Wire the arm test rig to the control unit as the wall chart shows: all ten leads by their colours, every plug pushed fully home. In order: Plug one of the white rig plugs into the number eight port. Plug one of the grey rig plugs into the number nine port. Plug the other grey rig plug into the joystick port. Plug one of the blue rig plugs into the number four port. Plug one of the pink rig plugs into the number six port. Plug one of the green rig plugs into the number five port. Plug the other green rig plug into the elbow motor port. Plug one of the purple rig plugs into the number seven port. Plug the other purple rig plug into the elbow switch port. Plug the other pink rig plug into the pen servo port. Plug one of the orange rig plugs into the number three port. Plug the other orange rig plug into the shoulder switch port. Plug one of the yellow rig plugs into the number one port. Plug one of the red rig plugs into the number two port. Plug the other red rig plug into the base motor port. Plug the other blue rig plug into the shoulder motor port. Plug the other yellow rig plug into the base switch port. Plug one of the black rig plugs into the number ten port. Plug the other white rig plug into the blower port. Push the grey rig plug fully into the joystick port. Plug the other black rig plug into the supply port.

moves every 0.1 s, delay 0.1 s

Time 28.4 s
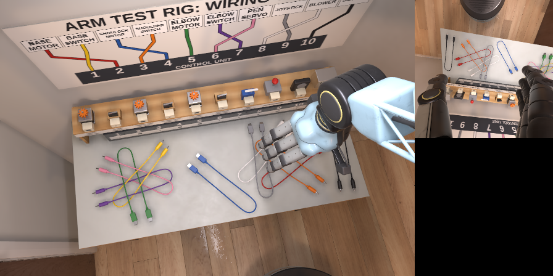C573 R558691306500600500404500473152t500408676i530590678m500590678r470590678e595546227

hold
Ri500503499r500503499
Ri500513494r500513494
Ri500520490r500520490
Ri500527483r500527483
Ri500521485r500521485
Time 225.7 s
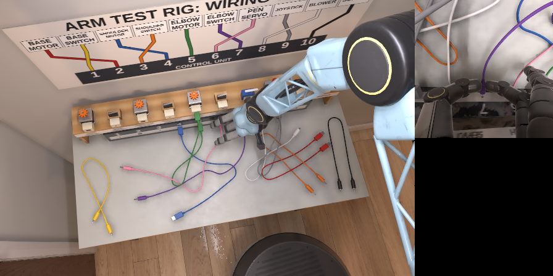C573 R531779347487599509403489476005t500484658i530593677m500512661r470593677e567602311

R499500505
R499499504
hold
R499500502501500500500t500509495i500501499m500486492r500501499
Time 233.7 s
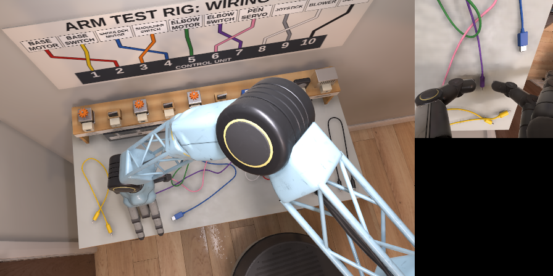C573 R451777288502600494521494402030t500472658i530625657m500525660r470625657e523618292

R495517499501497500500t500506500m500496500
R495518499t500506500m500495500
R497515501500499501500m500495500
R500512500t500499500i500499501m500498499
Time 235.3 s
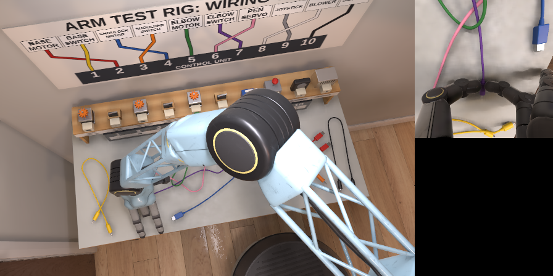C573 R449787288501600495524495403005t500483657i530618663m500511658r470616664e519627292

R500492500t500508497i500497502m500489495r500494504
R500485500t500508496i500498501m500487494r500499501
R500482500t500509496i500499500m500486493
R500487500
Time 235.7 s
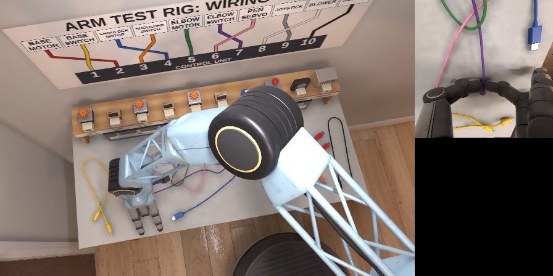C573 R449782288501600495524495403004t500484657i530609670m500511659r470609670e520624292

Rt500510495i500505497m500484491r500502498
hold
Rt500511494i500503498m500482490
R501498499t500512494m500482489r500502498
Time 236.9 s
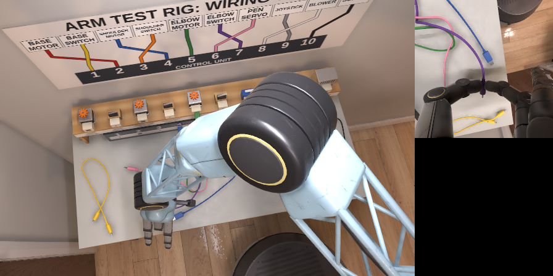C573 R470769276499600495484495401004t500484657i530605672m500511660r470603673e523599283

R554473510500521499500
R553471517499521499500
R551472527499521499500
R547474535499522499500
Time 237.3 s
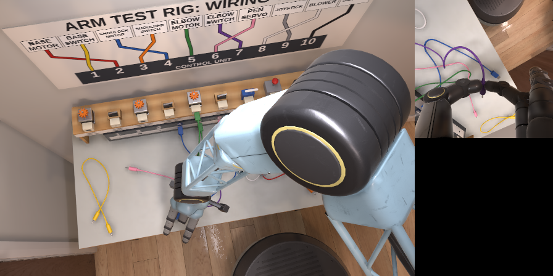C573 R493757282496600496452495412004t500484657i530603673m500511660r470608671e533581280

R540476542499523499500i500501499
R533479548498522500500
R524485546496520503500i500500499e549496524
R516490542494517506500i500498501e546502524
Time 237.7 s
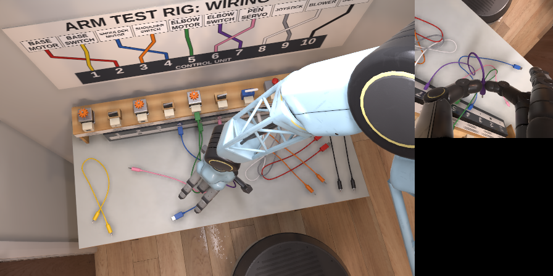C573 R509747300494600495426493433004t500484657i530603673m500511660r470608670e554572287

R510492539494515507500i500496502m500478485e545506524
R506497535493514509500i500495502e547513527
R502501532493513512500e550520530
R500503531493512513500i500496501e552524529
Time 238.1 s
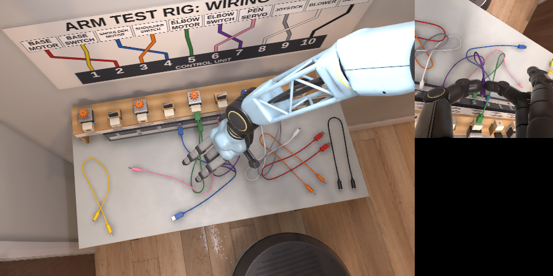C573 R513744316480597488415477453004t500484657i530598675m500511660r470608670e574575297

R503505532495513511500e545524524
R508509534497516507500e533521518
R509512534499516504500e521517513
R506512530500513502500
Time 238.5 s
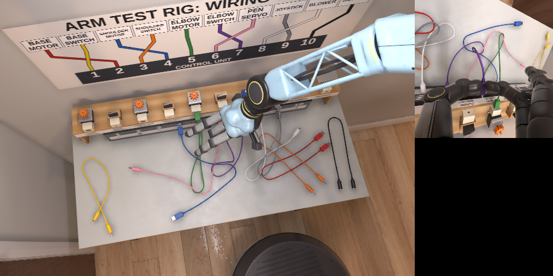C573 R515747331466593488410464475004t500484657i530595676m500511660r470608670e591584307

R503511524500508501500
R501509519501504500500
R500506512
R499502504
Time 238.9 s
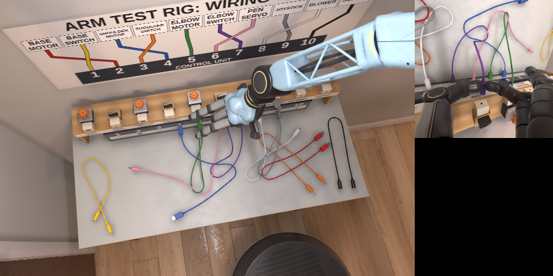C573 R516752341463593492409463484004t500484657i530595676m500511660r470608670e594590311

hold
hold
hold
R500500501
R500499503
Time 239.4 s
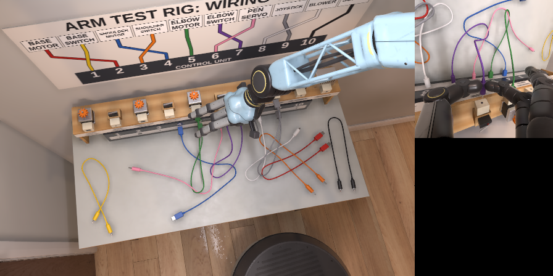C573 R516752341464593493409463484004t500484657i530595676m500511660r470608670e593591311

R500499505
R500499505
R500499504
R500499504
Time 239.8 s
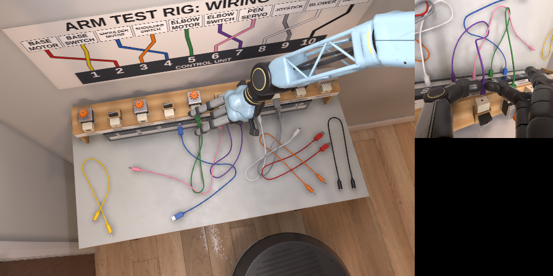C573 R516751343464593493409463484004t500484657i530595676m500511660r470608670e593591311

R499500504
R498502504
R498503504
R498503503
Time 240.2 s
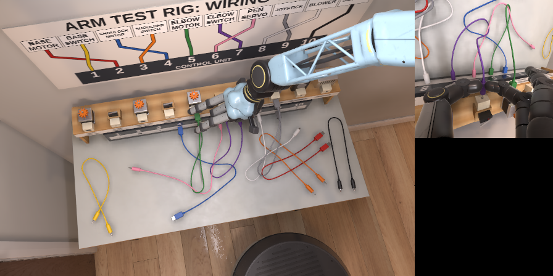C573 R515752345464593493409463484004t500484657i530595676m500511660r470608670e593592312

R498502503
R499500503
R500499503
hold
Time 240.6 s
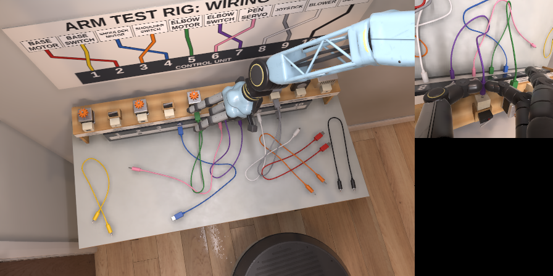C573 R515752346464593493409463484004t500484657i530595676m500511660r470608670e593593312

hold
hold
R499500503
R499500505
R499500506
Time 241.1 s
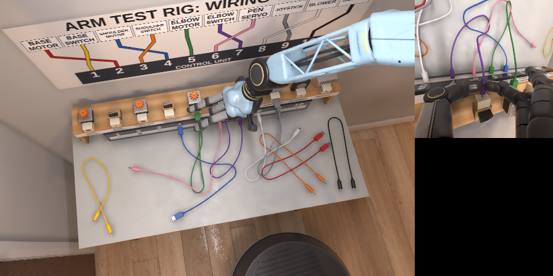C573 R515752347464593493409463484004t500484657i530595676m500511660r470608670e593593312

R499500506
R499499506
R498499507
R498500509
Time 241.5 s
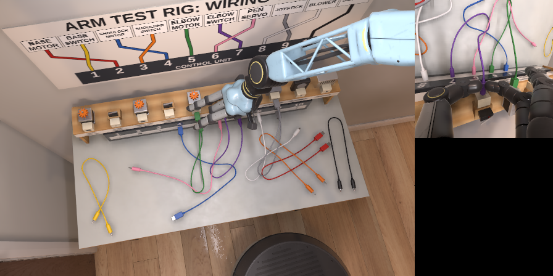C573 R515752348464593492409463484004t500484657i530595676m500511660r470608670e593594313

R498500509
R498500508
R498500510
R498500510
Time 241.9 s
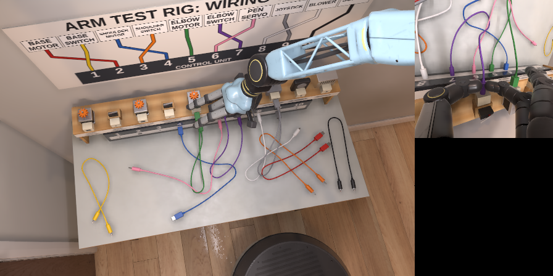C573 R514752349464593492409463484004t500484657i530595676m500511660r470608670e592595313

hold
hold
R499500505t500510495m500484491
R500500501t500503499m500495498
R500500500t500499500m500499500
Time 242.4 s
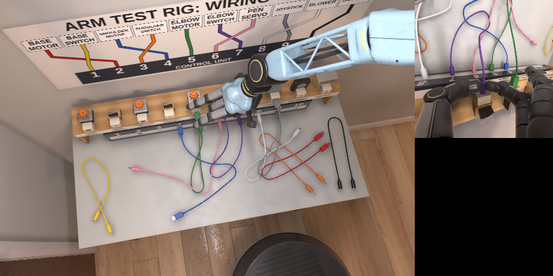C573 R514752349464593493409463484004t500484657i530595676m500512660r470608670e592594313

R501499499m500499500
R504490496499499500500m500500499
R505482492500496499500t500500499m500500499
R498482484501489497500t500497500i500504498m500504500r500502499
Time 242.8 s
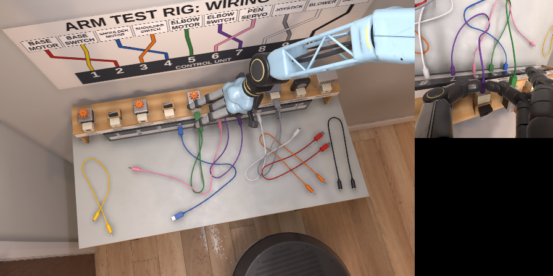C573 R516749348464593492409463483006t500483658i530595676m500512660r470608670e594593312

R486487477501480495500t500493500i500516491m500508500r500508494
R475490469503472493500t500490500i500520489m500510500r500511492
R467491465504468492500t500491501i500516490m500510500r500508494
R457495465505469492500t500495500i500512492
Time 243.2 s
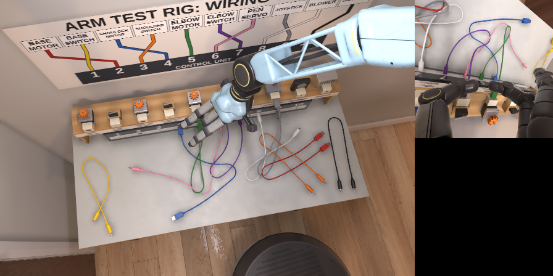C573 R509744337475596486417471452021t500476657i530612667m500521660r470614666e585586308

R448501470505472494500i500510492r500505496
R442506476504477495500t500499500e440510485
R442509479504480496500r500505496
R441510480505481497500i500502498r500505495
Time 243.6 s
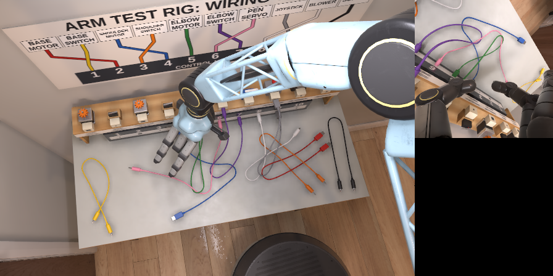C573 R486745325489598485440481422030t500473657i530623658m500526660r470619662e562587301

R441510480505482498500r500505495
R441510480505482498500
R442511480505482499500
R447516482505483499500
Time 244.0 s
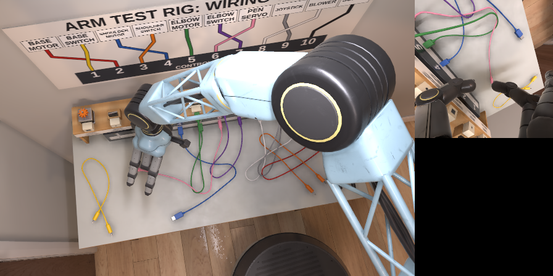C573 R460749316496599489465489407030t500472658i530624657m500526660r470620661e540596295

R457522485505486499500
R474529491503492500500
R489534496501497501500
R498535500501499501500
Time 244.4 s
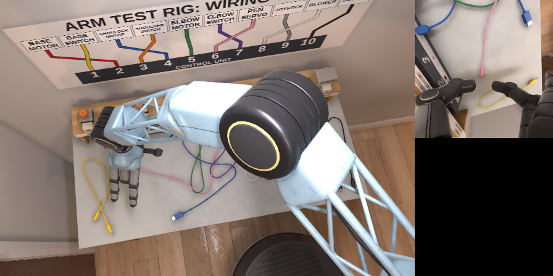C573 R445760311500600494481494402030t500472658i530624657m500526660r470620661e524608290

R501534501
R501531500
R501526500
R501515500
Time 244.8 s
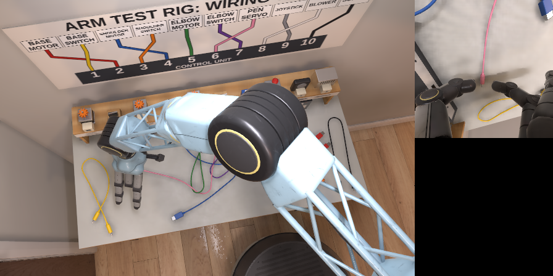C573 R444774311500600494482494402030t500472658i530624657m500526660r470620661e520620291

hold
hold
hold
hold
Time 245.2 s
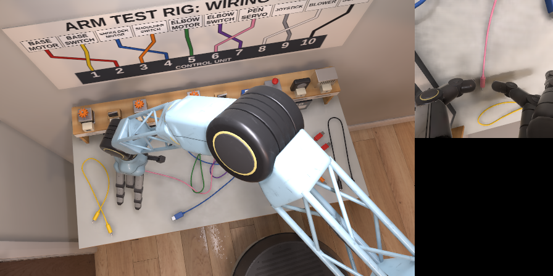C573 R444777311499600494482494402030t500472658i530624657m500526660r470620661e519623291

hold
R497508500t500503500m500496500
R493517501t500505500m500495500
R493519500m500495500
R496516500500501501500t500504500m500496500
